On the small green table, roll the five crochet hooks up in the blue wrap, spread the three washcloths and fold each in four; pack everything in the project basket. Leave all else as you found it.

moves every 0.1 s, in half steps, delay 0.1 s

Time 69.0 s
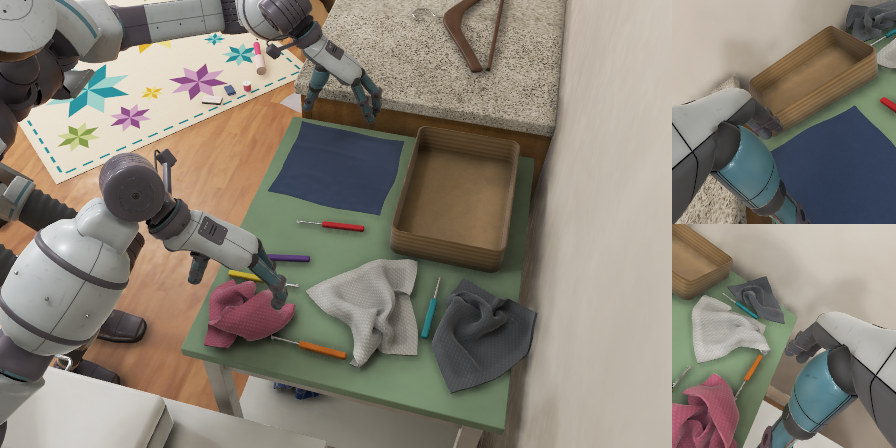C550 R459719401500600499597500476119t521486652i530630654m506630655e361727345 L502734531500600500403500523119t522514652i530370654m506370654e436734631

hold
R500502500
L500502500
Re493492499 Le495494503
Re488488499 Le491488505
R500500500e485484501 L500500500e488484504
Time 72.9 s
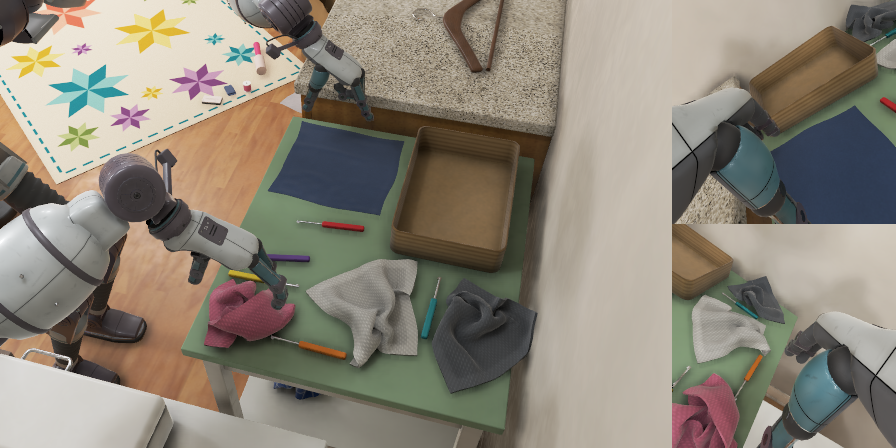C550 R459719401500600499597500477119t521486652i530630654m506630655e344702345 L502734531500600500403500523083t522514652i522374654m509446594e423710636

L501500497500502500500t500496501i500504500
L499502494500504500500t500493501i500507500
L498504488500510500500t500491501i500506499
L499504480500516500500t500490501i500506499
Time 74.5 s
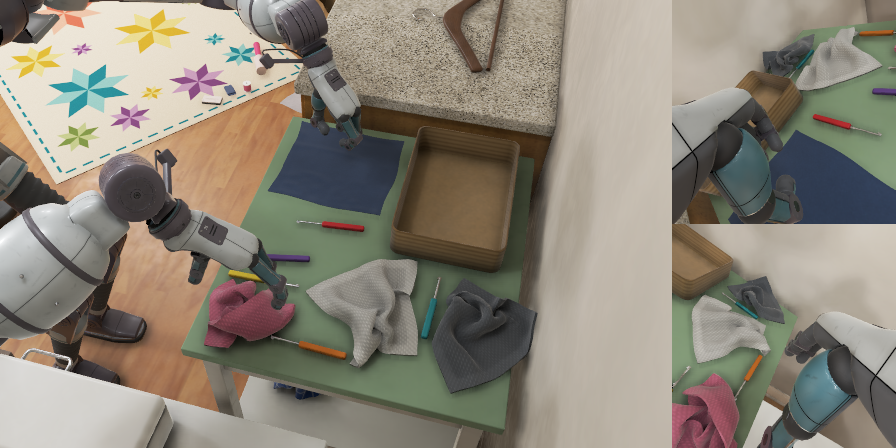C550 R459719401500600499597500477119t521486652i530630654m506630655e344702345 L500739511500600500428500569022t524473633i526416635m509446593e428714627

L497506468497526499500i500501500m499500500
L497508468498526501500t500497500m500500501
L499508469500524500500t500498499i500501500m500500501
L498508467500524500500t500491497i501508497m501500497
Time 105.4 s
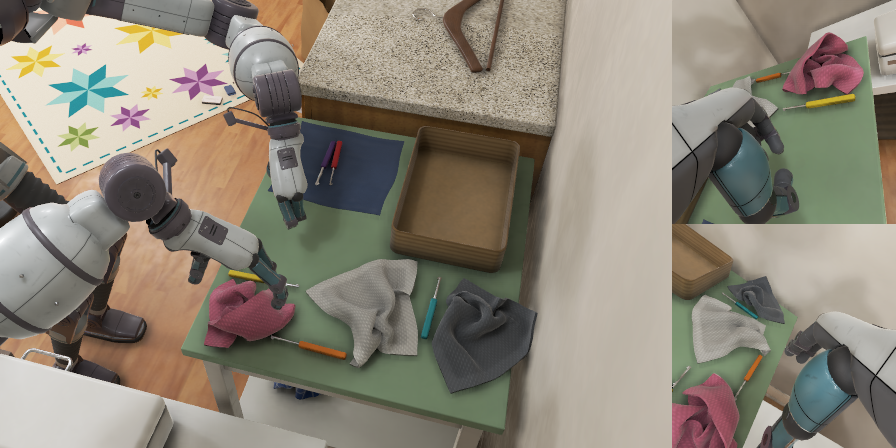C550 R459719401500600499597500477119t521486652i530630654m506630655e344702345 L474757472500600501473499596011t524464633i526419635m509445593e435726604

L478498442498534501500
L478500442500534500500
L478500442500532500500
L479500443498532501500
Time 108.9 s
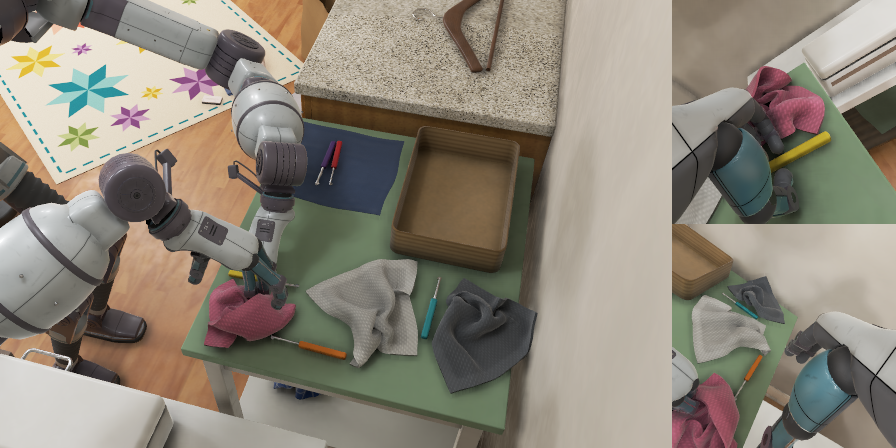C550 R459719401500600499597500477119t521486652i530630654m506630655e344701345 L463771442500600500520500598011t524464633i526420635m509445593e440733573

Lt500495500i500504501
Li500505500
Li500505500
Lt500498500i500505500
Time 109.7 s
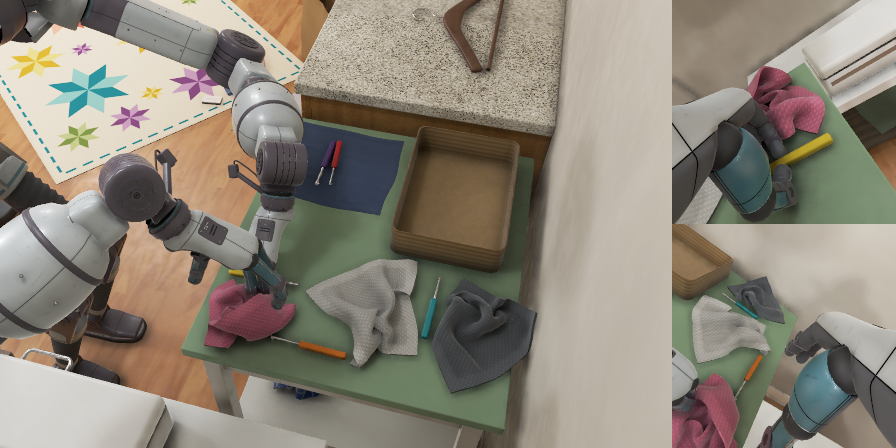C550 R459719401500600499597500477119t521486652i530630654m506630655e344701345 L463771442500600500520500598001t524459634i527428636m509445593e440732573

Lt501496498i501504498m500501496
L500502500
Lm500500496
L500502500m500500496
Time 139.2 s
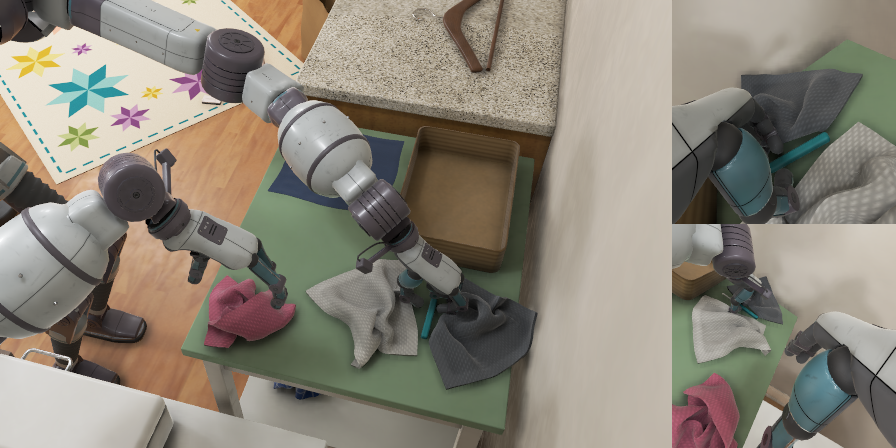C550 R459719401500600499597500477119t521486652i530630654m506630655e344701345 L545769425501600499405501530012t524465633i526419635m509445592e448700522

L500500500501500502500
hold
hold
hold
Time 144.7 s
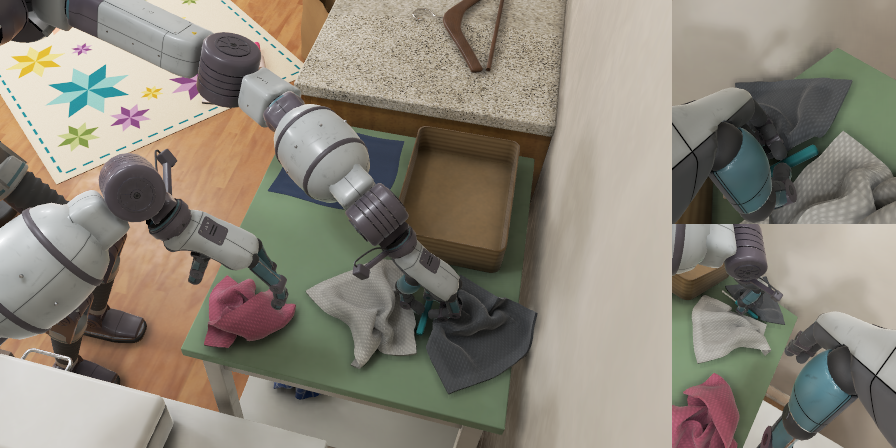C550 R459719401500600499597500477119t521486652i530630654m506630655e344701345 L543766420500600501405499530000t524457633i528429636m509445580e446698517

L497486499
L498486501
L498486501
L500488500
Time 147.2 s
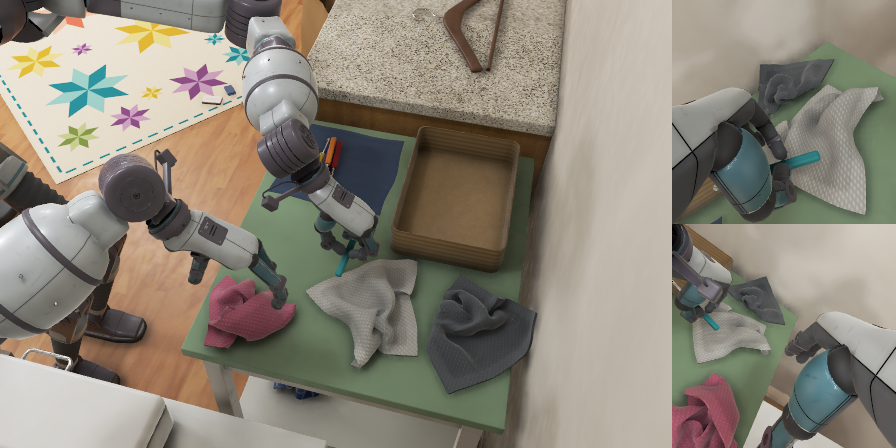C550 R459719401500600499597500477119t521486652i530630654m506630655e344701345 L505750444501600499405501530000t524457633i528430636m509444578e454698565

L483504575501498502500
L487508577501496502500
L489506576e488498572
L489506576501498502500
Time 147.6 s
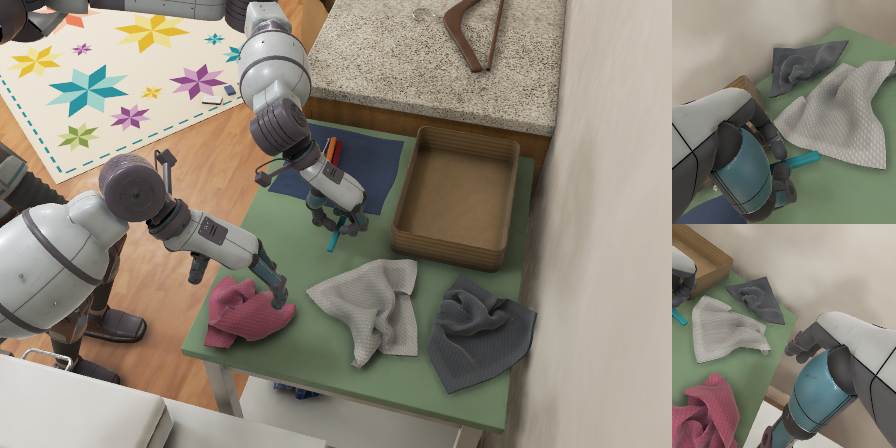C550 R459719401500600499597500477119t521486652i530630654m506630655e344701345 L501751460501600499404501527000t524457633i528430636m509444578e453699580

L489504576501498502500
L489506576
L489504576501498502500e478494569
L489504576501496502500e478490569
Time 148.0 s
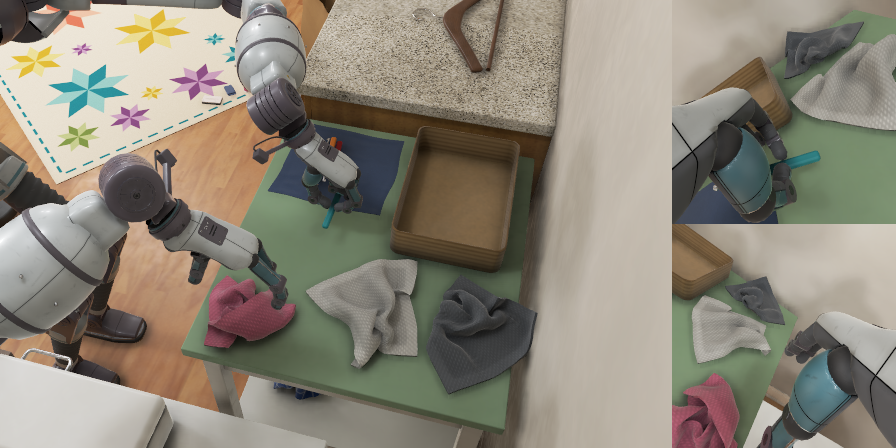C550 R459719401500600499597500477119t521486652i530630654m506630655e344702345 L498752477501600499404501526000t524457633i528430636m509444578e449699596

L489504576501496502500e475492568
L487508577e470496568
L489502576501498502500e468494567
L489506576501496502500e467494565
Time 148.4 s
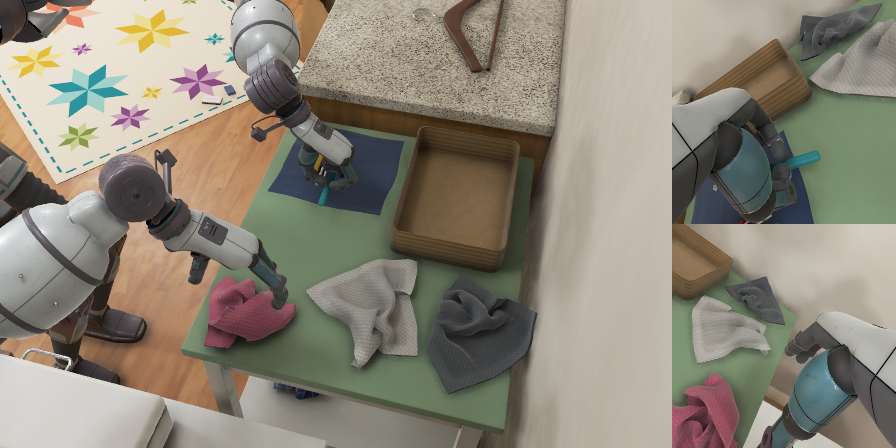C550 R459719401500600499597500477119t521486652i530630654m506630655e344701345 L496753493500600499403500524000t524457633i528430636m509444578e443697611

L488506575e465492566
L488504575500498500500e462490565
L488504575500498500500e460490565
L490508575501496502500e459490560
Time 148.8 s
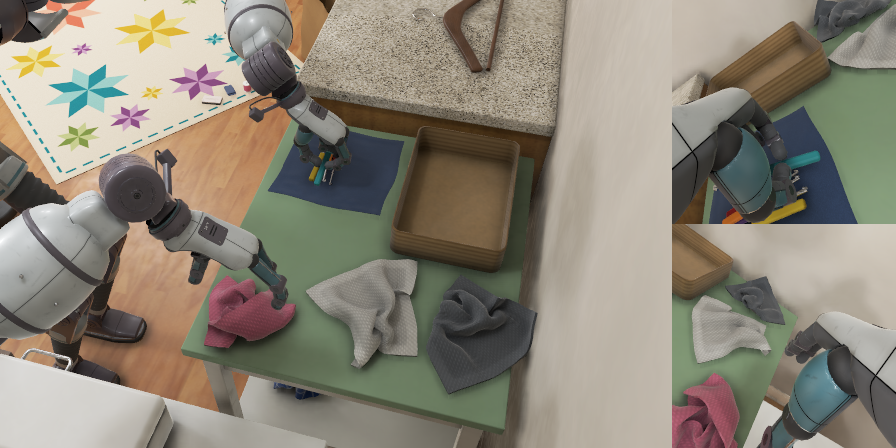C550 R459719401500600499597500477119t521486652i530630654m506630655e344701345 L493754507500600499403500522000t524457633i528430636m509444578e435696625

L490516571e460494553
L491532548e470504537
L496544522e483512516
L500540504
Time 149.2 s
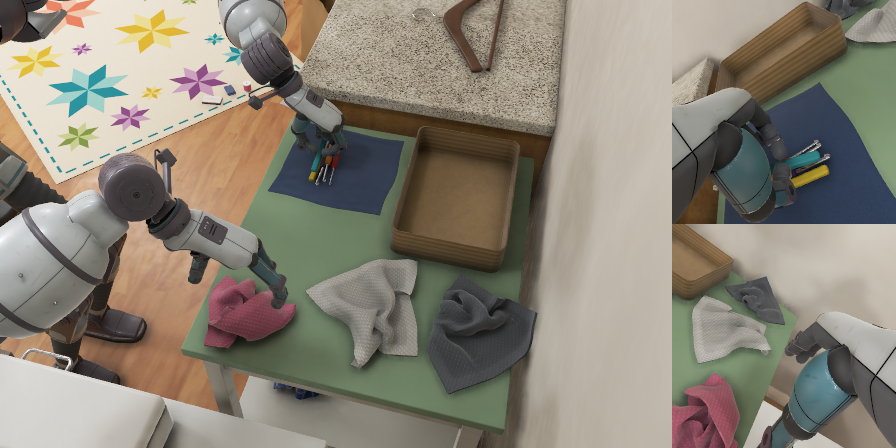C550 R459719401500600499597500477119t521486652i530630654m506630655e344701345 L491759522500600499402500521000t524457633i528430636m509444578e427695636

L501528502
L500512500
hold
hold
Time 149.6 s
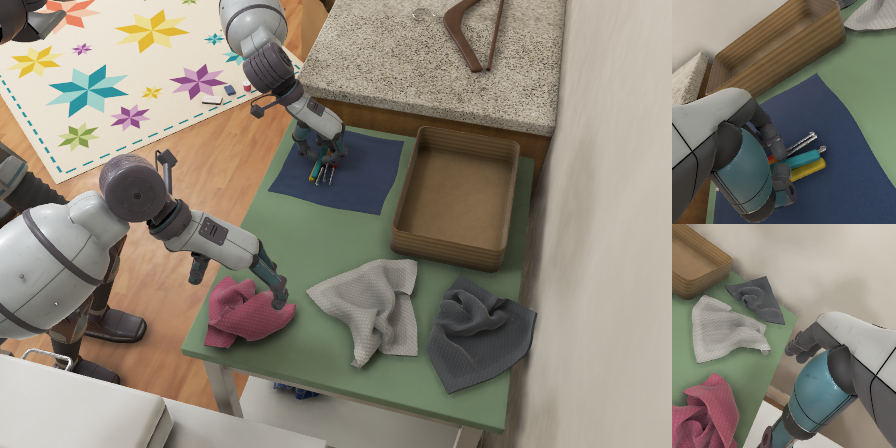C550 R459719401500600499597500477119t521486652i530630654m506630655e344701345 L491764522499600500402499521000t524457633i528430636m509444578e426697637

L499502498499498498500
L499506498
L499508498500498500500
L499508498502496499500
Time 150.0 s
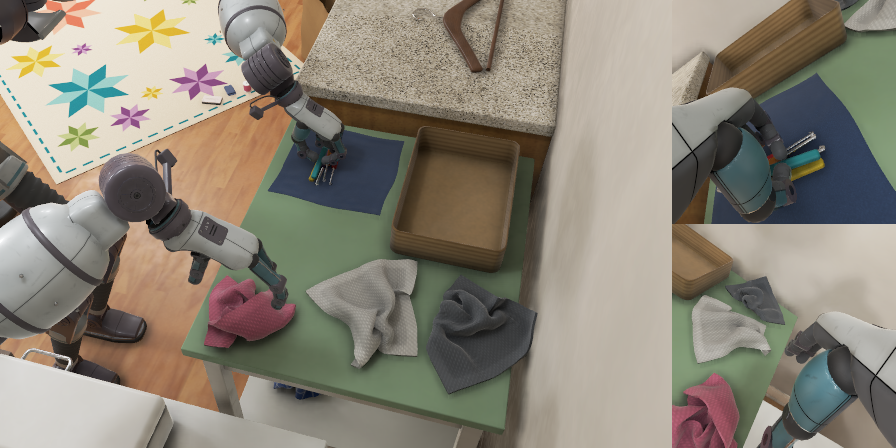C550 R459719401500600499597500477119t521486652i530630654m506630655e344701345 L491764522500600499402500520000t524457633i528430636m509444578e426698637

L498508496
L497508495500498500500
L499506498500498500500
hold
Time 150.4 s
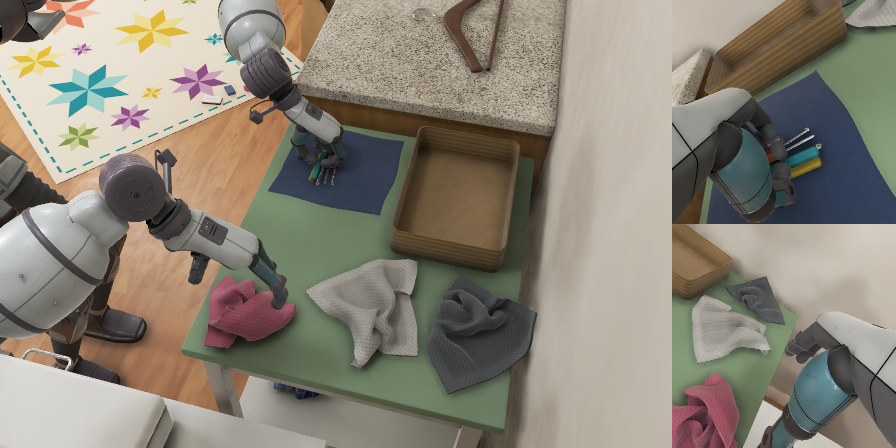C550 R459719401500600499597500477119t521486652i530630654m506630655e344701345 L491766521500600500402500517000t524457633i528429636m509444578e427699635

L500500500
hold
hold
hold
hold
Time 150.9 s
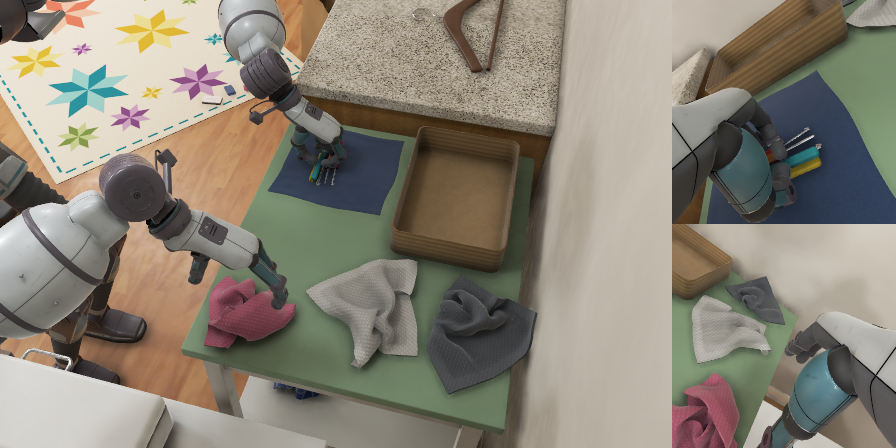C550 R459719401500600499597500477119t521486652i530630654m506630655e344701345 L491766521500600500401500517000t524457633i528429636m509444578e427699635

hold
Lt500497499i500503498
Lt500499500i500501500
Lt500501500i500499500
hold
Lt500502500i500498500
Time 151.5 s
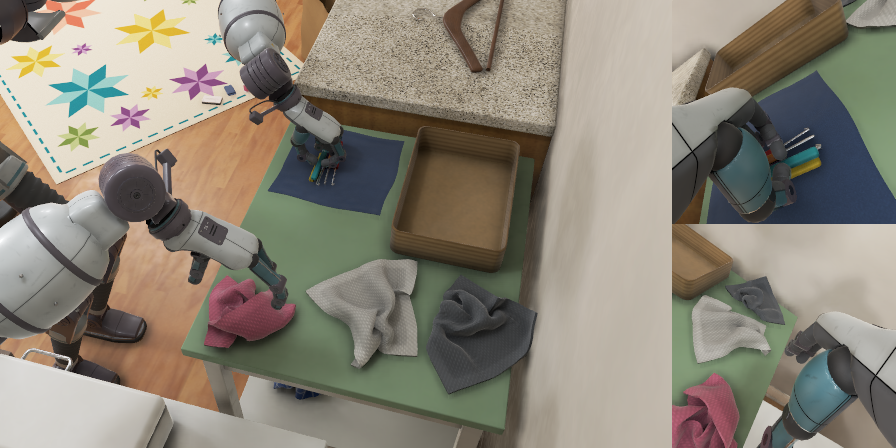C550 R459719401500600499597500477119t521486652i530630654m506630655e344701345 L491766521500600500401500517000t524457633i527429636m509444578e427699635

Lt500502500i500498500
Lt500503500i499496500m500500502
Lt500502500i499496500m500501506
Lt500501500m500500507
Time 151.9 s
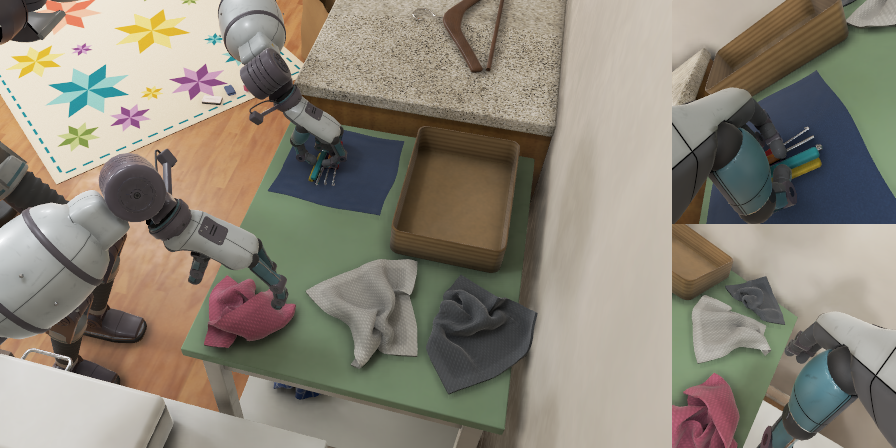C550 R459719401500600499597500477119t521486652i530630654m506630655e344701345 L491766521500600500401500517004t524460633i527427636m509444579e427699635

Li500499499m500500507
Lt500499500m500500507
Lm500501506
Lm500501505
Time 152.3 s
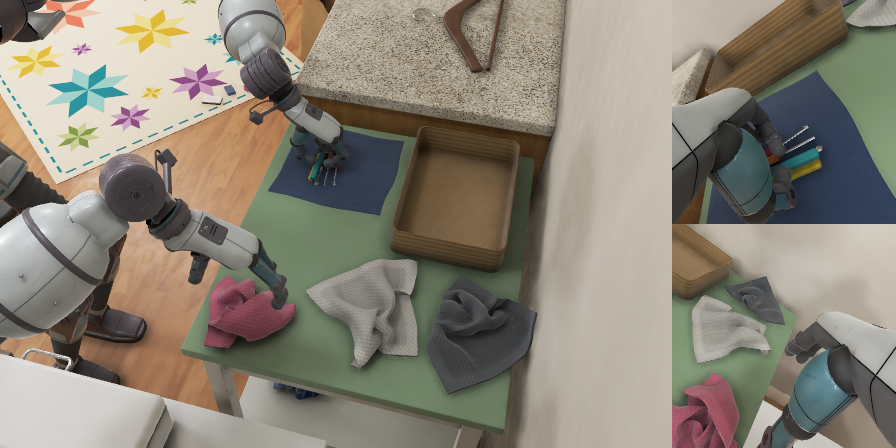C550 R459719401500600499597500477119t521486652i530630654m506630655e344701345 L491766521500600500401500517006t524461633i527424635m509445587e427699635

hold
hold
L500492500
L501480502
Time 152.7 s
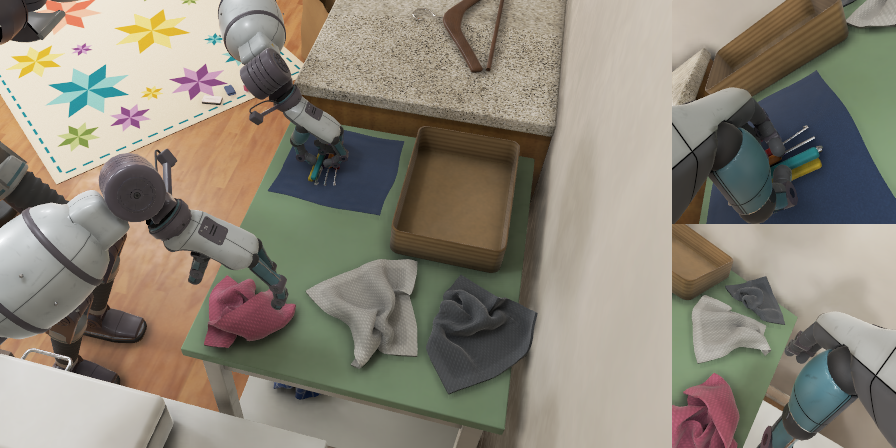C550 R459719401500600499597500477119t521486652i530630654m506630655e344701345 L491766521500600500401500517004t524460633i527424635m509446593e427699635

L499462503
L498450508500502500500
L494448526501506502500
L490452549501508502500
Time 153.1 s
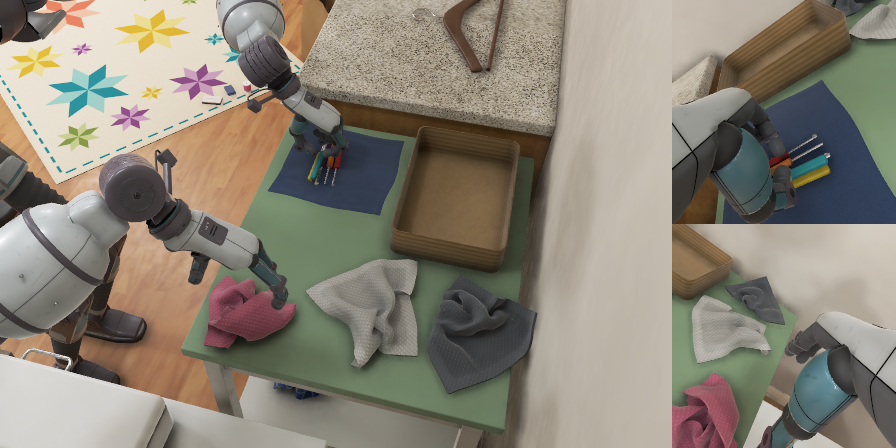C550 R459719401500600499597500477119t521486652i530630654m506630655e344701345 L490758522501600500402501518004t524460633i527424635m509446593e426696637

L486462567500508500500e452462559
L485472574498510501500e443462564
L487478568498510501500
L488482558501508502500
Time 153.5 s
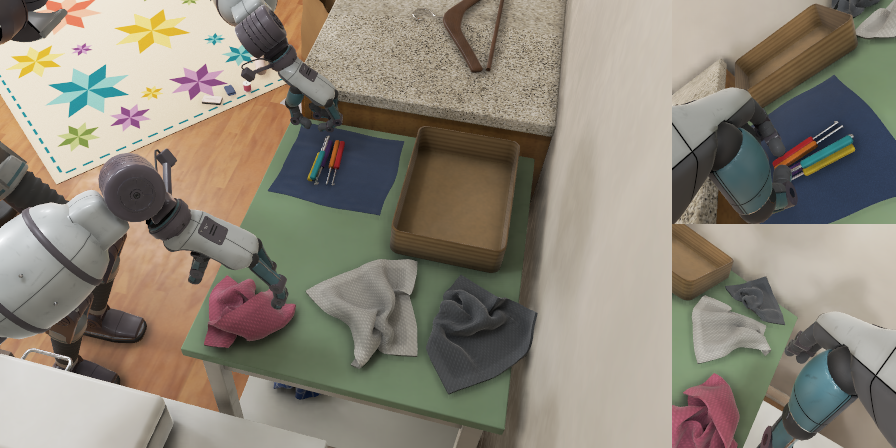C550 R459719401500600499597500477119t521486652i530630654m506630655e343701345 L488751534501600500403501524004t524460633i527424635m509446593e417689648

L492486540501504502500
L495492525500502500500
hold
L500500504
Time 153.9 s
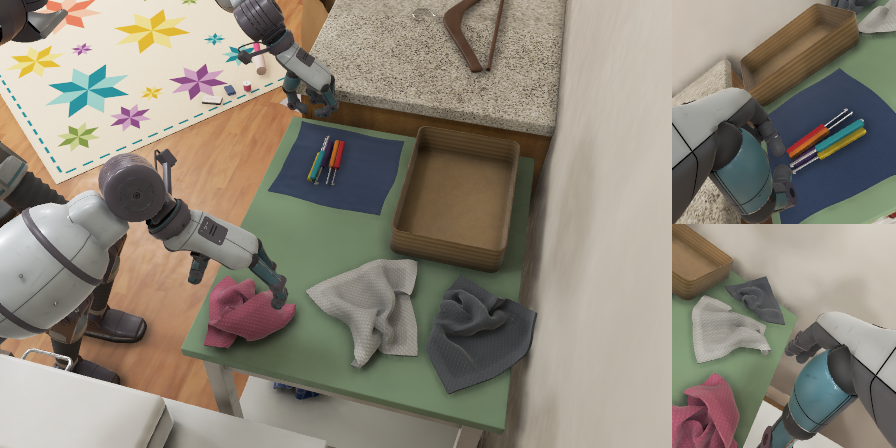C550 R459719401500600499597500477119t521486652i530630654m506630655e344701345 L486748544500600500404500528004t524460633i527424635m509446593e409686655

hold
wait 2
Lt500504505i499494507m499500505
Lt500518516i498478518m498496524
Lt500533520i500459519m497471550
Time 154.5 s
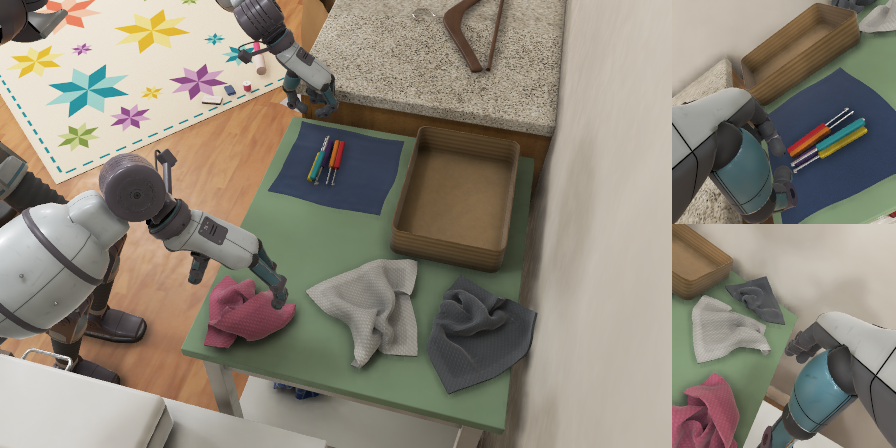C550 R459719401500600499597500477119t521486652i530630654m506630655e344701345 L486747544500600500404500528009t524462636i526420640m508446596e409685656

Lt498545513i500457509m498433553
Lt500531505i502473500m499438534
Lt498519498i505488497m500459509
Lt499508498m500480500
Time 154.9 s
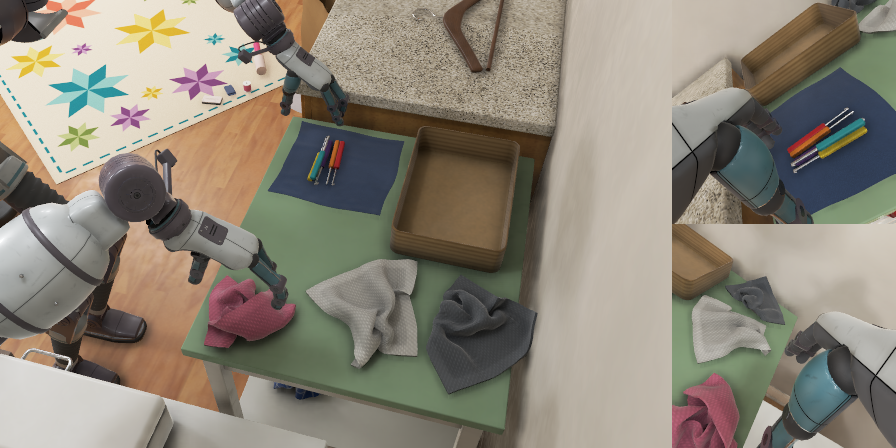C550 R459719401500600499597500477119t521486652i530630654m506630655e344701345 L486748544500600500404500528109t523508654i526373654m506384655e409686656

hold
hold
Lt500497501i500497499m500500499
R501502506t500503501i500497501m500496500 Lt500493501i500501500m500505500
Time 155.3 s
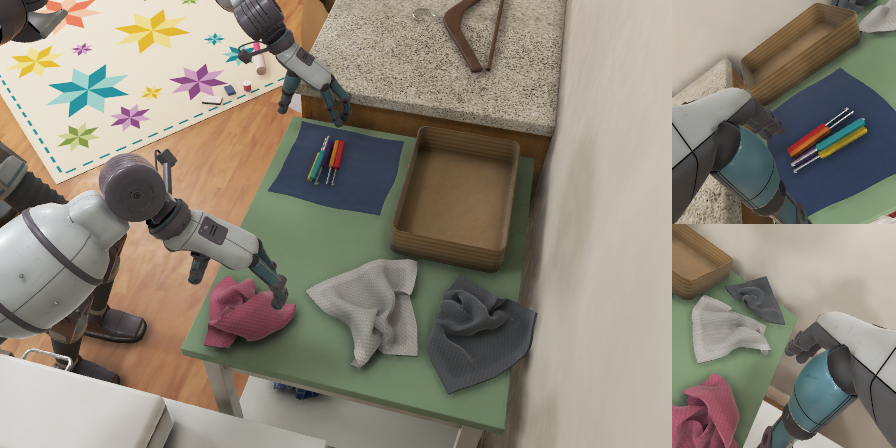C550 R459719401500600499597500477119t521486652i530630654m506630655e344701345 L486747544500600500404500528119t522513652i530375655m506370655e409685656

R501504515t500507501i500493501m500493500 L498500501t500490501i500504500m500508500
R502506529500498500500t500510501i500490501m500490500 L497502504t499489500i500506499m500510500
R504510541t500511500i500490500m500489500 L498504505t499490500i500503498m500510500
R506514554500498500500t500510500i500491500m500489500 L498504508t500490500i500502498m500510500
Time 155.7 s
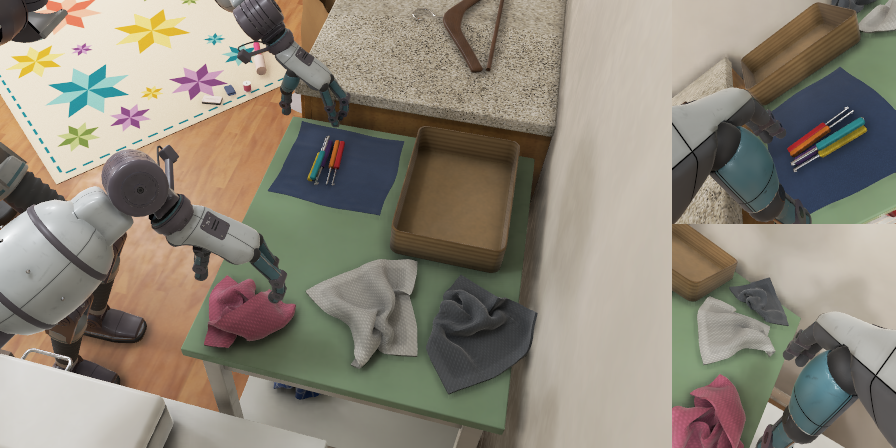C550 R459720405500600499597500477105t522495653i530620655m506621654e345702346 L485748545500600500404500528099t522501653i530383657m506380654e409685656

R507516560500498500500t500510500i500490500m500489500 L498504508t500489500i500504499m500511500
R506516562500498500500t500510500i500490500m500490500 L498504508t500489500i500507500m500511500
R506514562500498500500t500511500i500490500m500490500 L498504508t500489500i500510500m500511500
R505514561500496500500t500511500i500490500m500489500 L496504509t500491500i500510500m500511500
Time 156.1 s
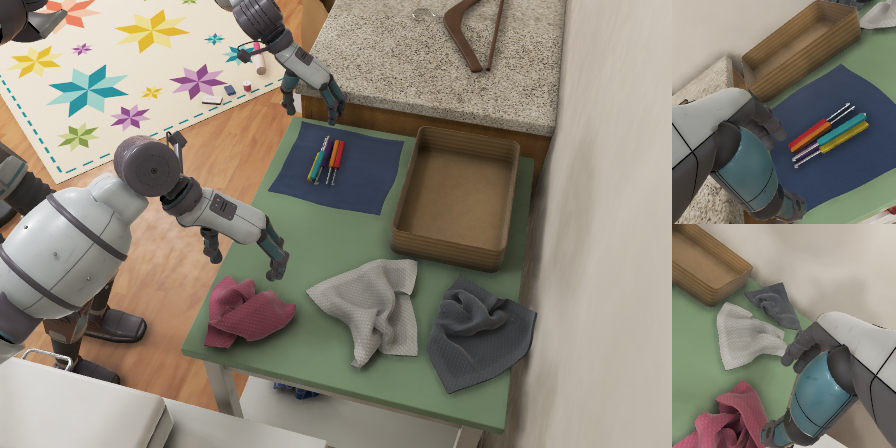C550 R460723418500600499598500478079t521508653i530607655m506608654e353707350 L485749546500600500404500528076t521488653i530389655m506393654e407685657

R503516562t500511500i500489500m500489500 L496504509t500491500i500511500m500511500
R504516563500498500500t500510500i500489500m500489500 L498504508t500492500i500511500m500511500
R506516562500498500500t500509500i500489500m500489500 L498504508499502503500t500492500i500511500m500511500
R506516562500496500500t500509500i500489500m500489500 L497506506t500492500i500511500m500511500
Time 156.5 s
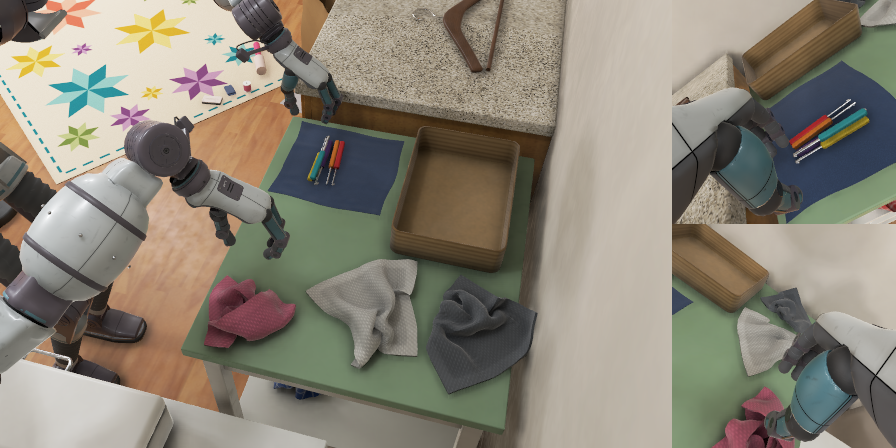C550 R461726429500600500598500480055t521520653i530595655m506595655e362711355 L484749548500600500404500528054t521478653i530402655m506406654e406685658

R506516562t500509500i500489500m500489500 L497506506500500500500t500491500i500511500m500511500
R506516562500498500500t500510500i500493500m500494500 L497506506t500490500i500511500m500505500
R505514561500498500500t500510500i500494500m500495500 L497506506t500495500i500506500m500505500
R505516561500496500500t500502499i500496499 L497508506t500496500i500506500
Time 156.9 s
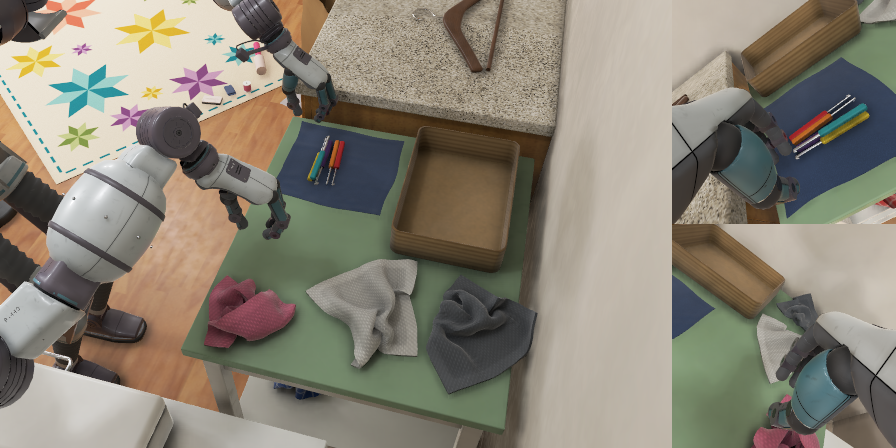C550 R463730442500600499598500482031t521531653i530582655m506582655e371715362 L483751549500600500404500528030t521467654i530416655m506419654e404685659

R506516562t501510497i500489497m500493498e539522538 L498508505t500499499i500503499m500501500
R506516562500498500500t500501500i500499500m500498500e540524542 L498508505t500495499i500505499m500502500
R504514563500498500500t500502500i500499500m500499500 L498508505t500500499i500501500m499500500
R504516563t501510498i500494499m500497499 L498508505t500497500i500502500m500501500
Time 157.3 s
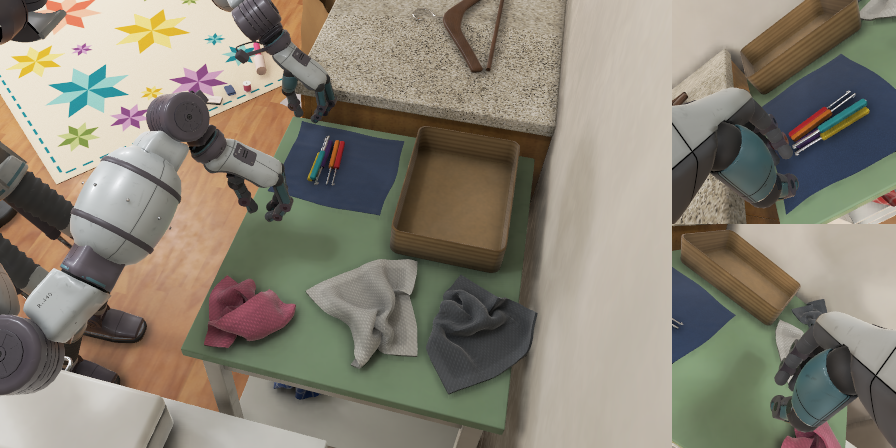C550 R464734457500600499599500484017t522539652i530575654m506577654e379719370 L483752550500600500404500528020t522462653i530422654m506421654e403685660

R505514561500498500500t500499501i500502501m500501501 L500508504t500495499i500504499m500502499
R505516561500496500500t499497501i500504501m500501501e537490528 L499510503i500504499
R506516562e538480525 L498510501t500502500i500498500m500500501
R506514562m500501500 L498508501t500504501i500496501m500499501
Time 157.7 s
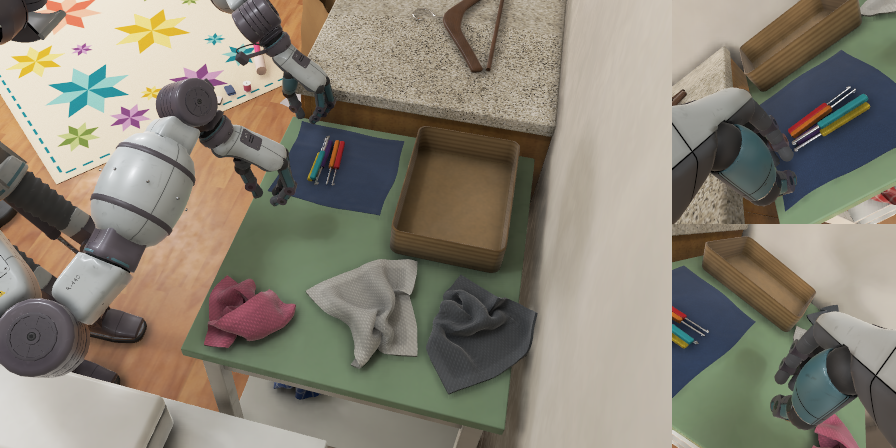C550 R465737470500600499599500486018t522539653i530577655m506578655e388720377 L483754551500600500404500528013t522458652i530426654m506423654e402685660

R505516561502498499500e537490532 L499510503
R503518562502496499500e537480528 L499510503
R505514561500496500500e538486534 L498510501
R506514562e539488538 L498508501
